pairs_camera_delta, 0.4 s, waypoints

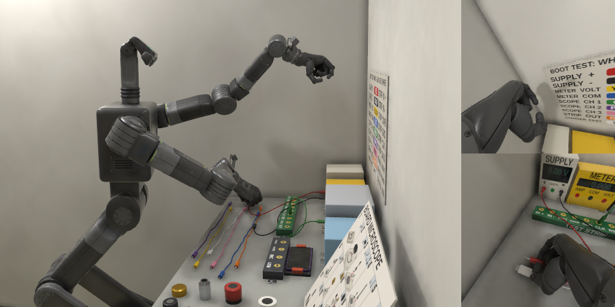R 85 211 1777, 6 75 66, 96 13 -23, 0, tips 18 37 105, 18 58 107, 7 44 64, -10 41 57, -21 40 52. L 351 -266 1555, 44 90 1, -87 43 -24, 8, tips 18 -30 106, 18 -64 108, 6 -43 74, -10 -40 66, -22 -39 59. Base. Camera 1339, -5 -98 -21

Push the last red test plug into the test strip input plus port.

R: position x=+8 y=-49 z=-11 rotation rx=-6.1 ry=-5.1 rz=-7.1 thumb thumb_x=+0 thumb_y=+5 thumb_z=-3 index index_x=+1 index_y=-6 index_z=-4 middle middle_x=+0 middle_y=+1 middle_z=-1 ring ring_x=-1 ring_y=+3 ring_z=-2 little little_x=+0 little_y=+1 little_z=-1 | L: position x=-1 y=-1 z=+0 rotation rx=+0.1 ry=+0.0 rz=-0.1 grip=+1 thumb thumb_x=+0 thumb_y=+0 thumb_z=+0 index index_x=+0 index_y=+0 index_z=-1 middle middle_x=+0 middle_y=+0 middle_z=+0 ring ring_x=+0 ring_y=+0 ring_z=-1 little little_x=+0 little_y=+0 little_z=+0 | base forward=+0 left=+0 turn_left=+0.0
